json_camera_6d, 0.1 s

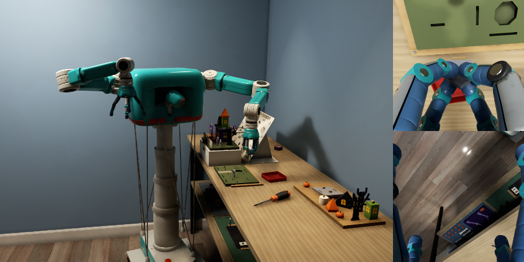R -309 -80 1594, 0 97 23, 99 -3 11, 126, tips 0 -73 123, 72 0 123, 0 72 123, -72 0 123. L 271 107 1776, 0 97 25, -78 -16 61, 5, tips 0 9 122, 9 0 122, 0 -9 122, -8 0 122. Base. Camera 658, 0 -97 -23
{"right": {"position": [-0.309, -0.080, 1.594], "rotation": [-0.113, -0.231, 0.966, 0.994, -0.030, 0.109], "gripper": 0.126, "thumb": [0.000, -0.073, 0.123], "index": [0.072, 0.000, 0.123], "middle": [0.000, 0.072, 0.123], "ring": [-0.072, 0.000, 0.123]}, "left": {"position": [0.271, 0.107, 1.776], "rotation": [-0.631, 0.189, -0.752, -0.776, -0.157, 0.611], "gripper": 0.005, "thumb": [0.000, 0.009, 0.122], "index": [0.009, 0.000, 0.122], "middle": [0.000, -0.009, 0.122], "ring": [-0.008, 0.000, 0.122]}, "base": [0.000, 0.000, 0.000]}

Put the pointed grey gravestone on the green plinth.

{"right": {"position": [-0.309, -0.079, 1.594], "rotation": [-0.113, -0.231, 0.966, 0.994, -0.030, 0.109], "gripper": 0.126, "thumb": [0.000, -0.073, 0.123], "index": [0.072, 0.000, 0.123], "middle": [0.000, 0.072, 0.123], "ring": [-0.072, 0.000, 0.123]}, "left": {"position": [0.234, 0.148, 1.744], "rotation": [-0.604, 0.192, -0.774, -0.797, -0.140, 0.587], "gripper": 0.000, "thumb": [0.000, 0.002, 0.117], "index": [-0.005, 0.001, 0.114], "middle": [0.002, 0.004, 0.115], "ring": [0.004, 0.001, 0.116]}, "base": [0.000, 0.000, 0.000]}
